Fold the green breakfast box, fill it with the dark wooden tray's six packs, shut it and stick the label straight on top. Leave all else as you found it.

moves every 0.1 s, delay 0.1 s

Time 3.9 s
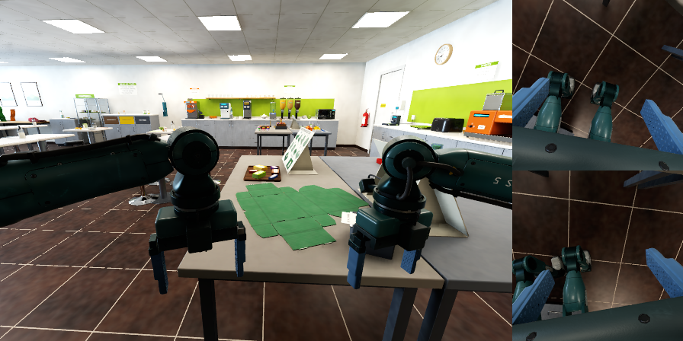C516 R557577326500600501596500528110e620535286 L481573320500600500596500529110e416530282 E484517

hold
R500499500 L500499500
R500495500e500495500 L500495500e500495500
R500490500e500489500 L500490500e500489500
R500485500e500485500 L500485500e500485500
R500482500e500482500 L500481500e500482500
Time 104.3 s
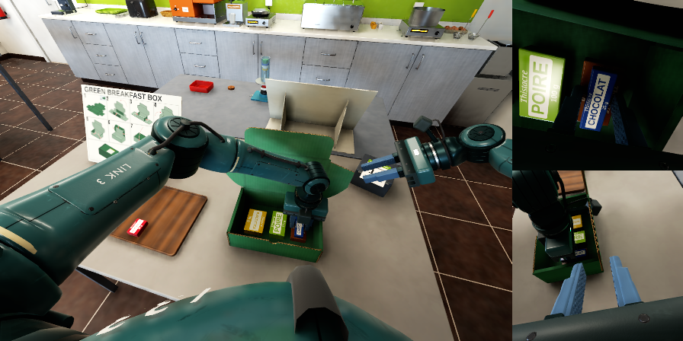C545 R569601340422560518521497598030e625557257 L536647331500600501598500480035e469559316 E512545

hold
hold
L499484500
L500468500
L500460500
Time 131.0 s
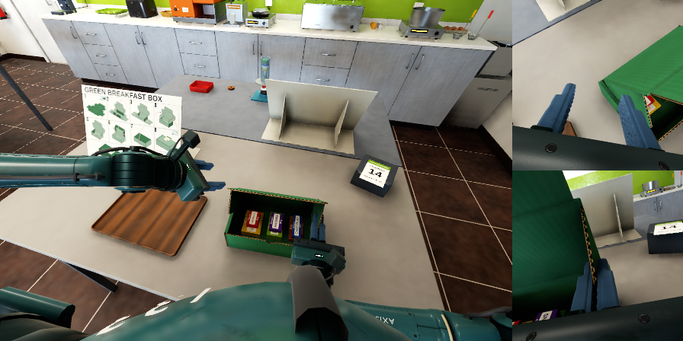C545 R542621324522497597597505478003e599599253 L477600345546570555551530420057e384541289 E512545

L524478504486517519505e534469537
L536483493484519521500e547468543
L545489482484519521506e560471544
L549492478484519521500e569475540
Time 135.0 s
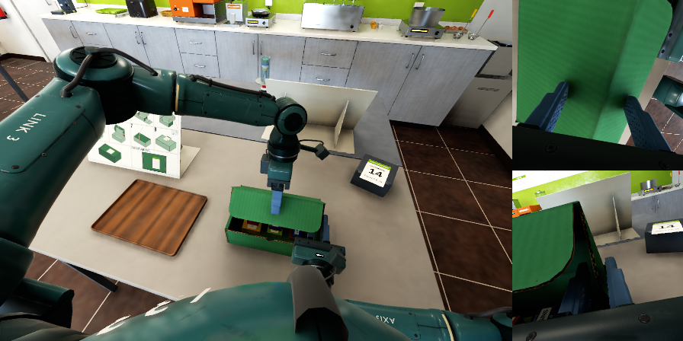C545 R543621323524498597597504476021e600600252 L516610326496598480482479404068e447535321 E512545

R492500469e497506490
R493500468500500500508e498505490
R511502470493500501500e516496485
R536505474484500503509e538481477
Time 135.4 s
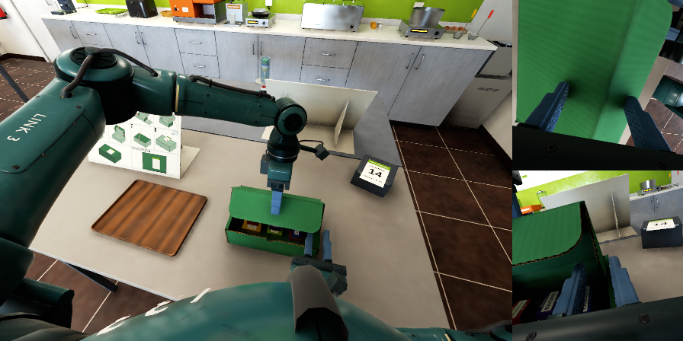C545 R540622310523500597597504477032e602601247 L516610326496598480482479404068e447536321 E512545

R551505478479500505500e551466473
R552504483477500505511e550457473
R542503503475500505500e539456486
R529501527475501506509e525462505
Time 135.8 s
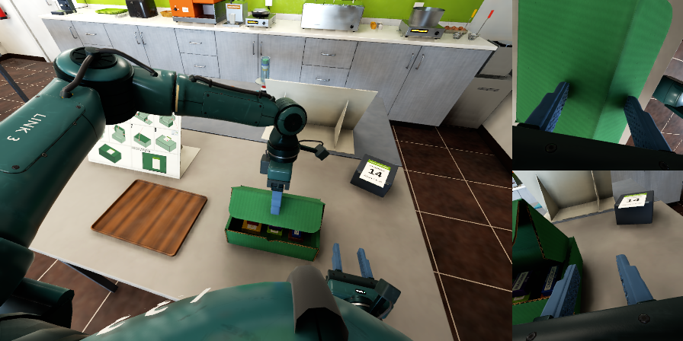C545 R561624302522533592597502477051e622584237 L516610326496598480482479404068e447536321 E512545

R518498544476501506500e512470521
R511497550477500506508e503476529
R506496551478500506500e497480534
R505496551478500505509e492481537
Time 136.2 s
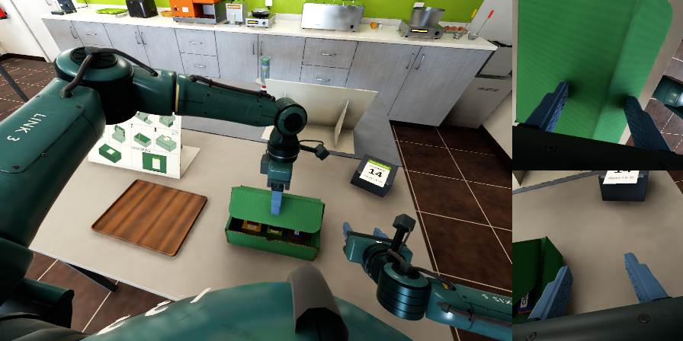C545 R568623321517564575597501476066e624573249 L516610326496598480482479404067e447536321 E512545

R503496550478500505500e486483540
R498496549477500506509e479485544
R482498542477500507500e469490548
R464500531477499506508
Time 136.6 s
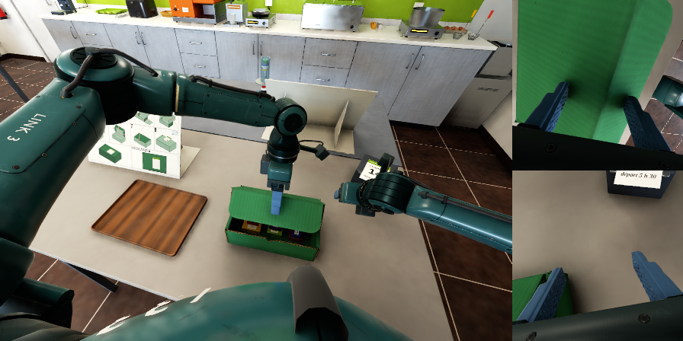C545 R568622343512586549597501476084e615567268 L516610326496598480482479404067e447536321 E512545

R453501522477499505500
R448502517478500505508
R449502514479500505500
R452501513481500504500
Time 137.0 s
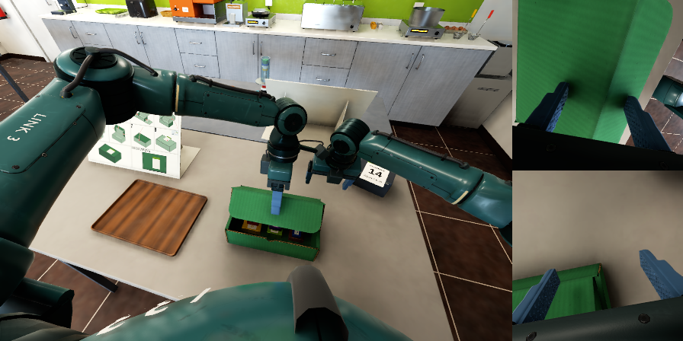C545 R547622352504598517597500477100e590566287 L516610326496598479482479404067e447536321 E512545

R464506509486500503500 L498503499502501500500
R481516503 L497507495505503498500
R493523500 L499511488508505499500
R500526498e487506501 L497511491511505501500e500491499
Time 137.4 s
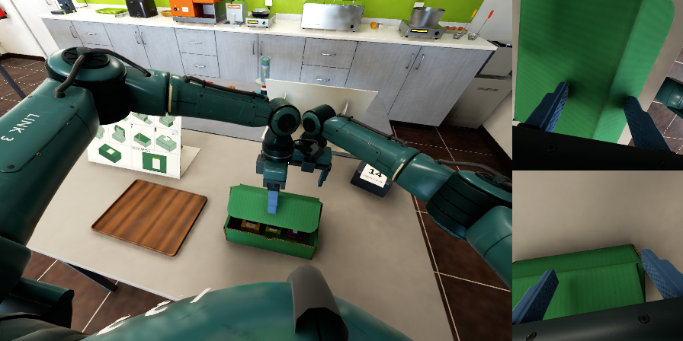C545 R534627355497600502598504481100e577567291 L514612326499599483481484403067e444535321 E512545

R502526497e492506500 L495512494510503500503e499492498
R502525497 L496512493509502499500
R501520498 L497509495507501499500
L498504497
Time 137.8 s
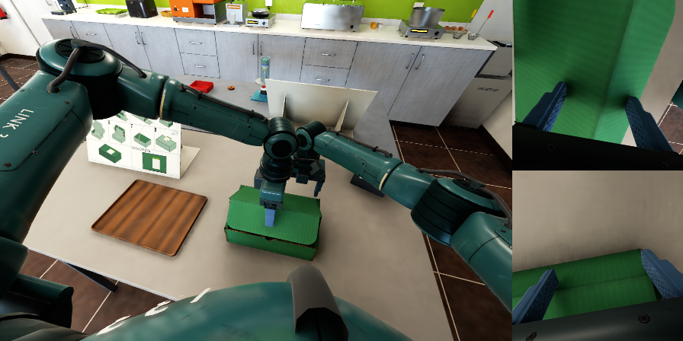C545 R534638354500600501598500478100e574571291 L513617323499600499477498403071e443533321 E512545

R500502500
hold
hold
hold
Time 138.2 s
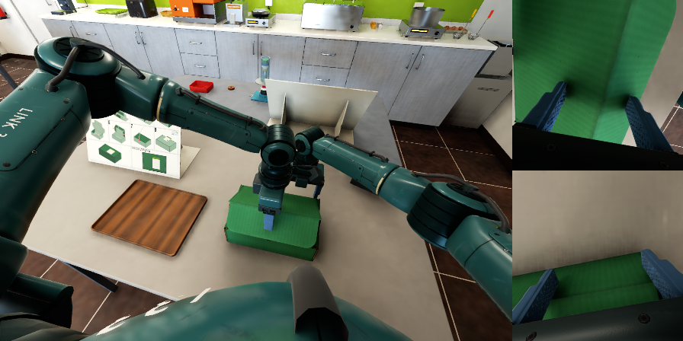C545 R534639354500600501597500478100e574571291 L512617322499600500477500403071e443533321 E512545

hold
R498500496 L499501501501500500497
R497500493 L498502503503500499500
L498503504507500498493
L499504504510501498489
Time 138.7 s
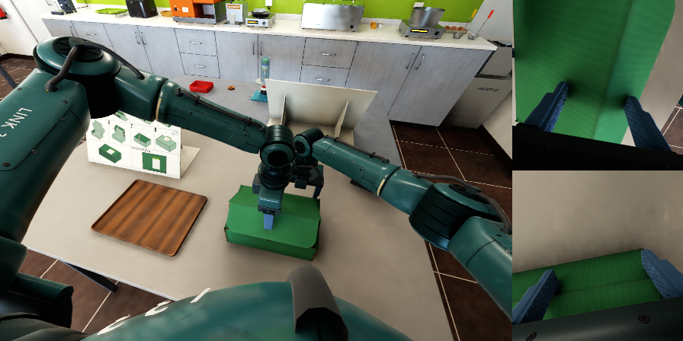C545 R534639352500600501597500478100e575571290 L512617323501600503477503403065e442532321 E512545

L500505503512500497500
L500505503513500497490
L501504505513500497493
L501504505512500498490
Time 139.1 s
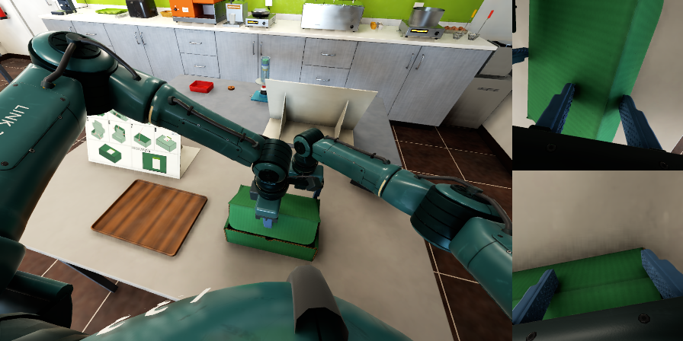C545 R534639352500600501597500477100e575571290 L512619324505598522478522405049e443531321 E512545

L501502506513500497492e506497500
L501503506513500497500e507498500
L500507503512500497500
L500511500512500498500
